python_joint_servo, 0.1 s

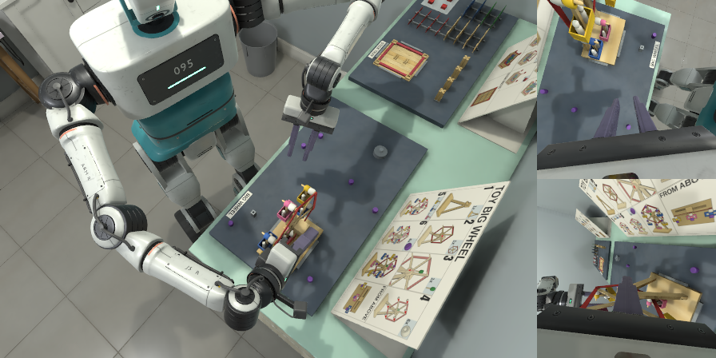R joints 74 14 -64 42 -58 83 8, 570 28 186, -22 84 -50, 12 -48 -87, 0. L joints 100 60 -101 128 -82 71 14, 361 163 141, 2 -26 -97, -80 -59 14, 32. Torso joints 361. Base. Camera 744 -178 972, -39 24 -89, 60 80 -5
right.servo_j([1.289, 0.236, -1.110, 0.739, -1.008, 1.446, 0.132])
right.gripper.move(0.000)
left.servo_j([1.751, 1.039, -1.755, 2.227, -1.434, 1.241, 0.243])
left.gripper.move(0.032)
torso.move(0.361)
base.move(0.000, 0.000, 0.000)

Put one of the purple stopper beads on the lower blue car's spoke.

right.servo_j([1.290, 0.237, -1.110, 0.740, -1.008, 1.446, 0.133])
left.servo_j([1.669, 1.187, -1.741, 2.232, -1.370, 1.205, -0.254])
